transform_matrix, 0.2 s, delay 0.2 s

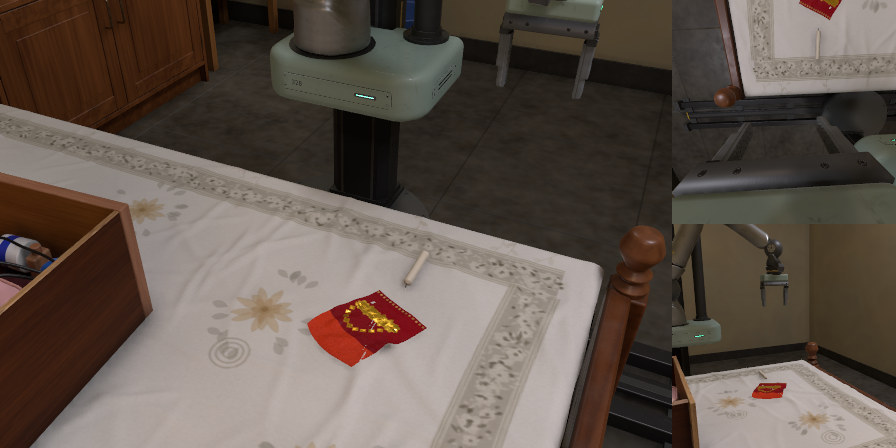R 268 427 273, 0 0 -100, 4 -100 0, 89. Camera 1126 554 638, -72 -37 -59, -45 89 -1
matrix: 0.999 0.043 0.000 0.268 0.043 -0.999 0.000 0.427 0.000 0.000 -1.000 0.273; gripper: 0.089

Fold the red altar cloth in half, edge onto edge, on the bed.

matrix: 0.968 0.252 -0.001 0.336 0.252 -0.968 -0.001 0.394 -0.001 0.000 -1.000 0.232; gripper: 0.062
